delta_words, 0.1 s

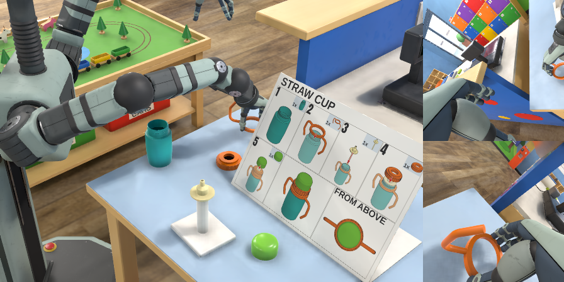R 115 860 1331, -6 100 7, 74 0 68, 64, tips 13 2 105, 18 79 105, 3 78 105, -10 74 102. L 4 624 1509, 9 100 0, -99 9 9, 81, tips 13 9 104, 18 -86 105, 3 -88 105, -10 -88 102. Base. Camera 902, 0 57 82, 100 0 0

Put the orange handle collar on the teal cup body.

R left 14 up 20 tipaway 1 cw 4 tipleft 7 close 14t500511501i499493500m500496500r500500500 L left 8 near 15 cw 7 tipright 6t500500500i500499500m500500500r500500500 B500500500
